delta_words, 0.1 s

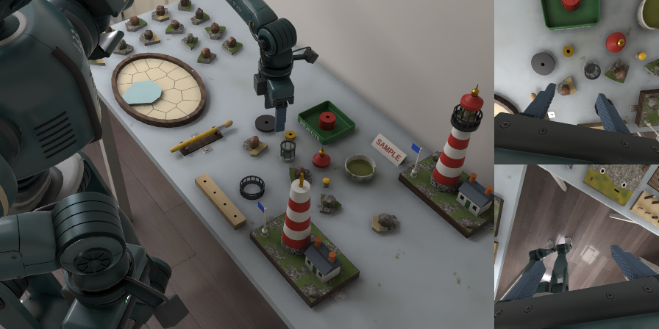R -151 674 345, 0 100 0, -26 0 -97, 110. L 55 933 1016, 0 100 0, 26 0 -96, 68. Base. Camera 1850, 0 73 68, 100 1 0

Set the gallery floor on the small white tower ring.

L left 6 down 31 away 44 ccw 1 B500500500
